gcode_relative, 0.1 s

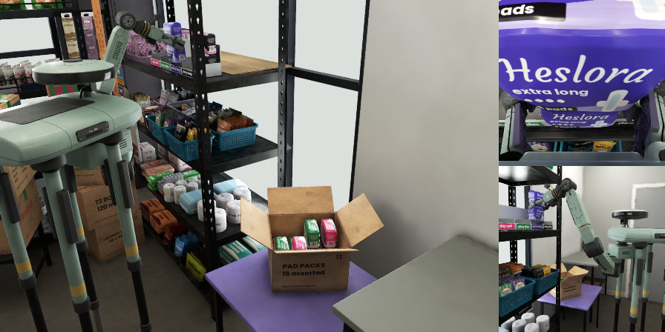R 743 58 1412, 77 -43 -47, -49 -87 0, 86. Base. Camera -802 -1125 1641, 81 43 -40, 46 -89 -2

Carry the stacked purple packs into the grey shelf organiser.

G91 G1 X16.8 Y-8.9 Z-1.9 A0.5 B0.2 C-0.1 S85.0
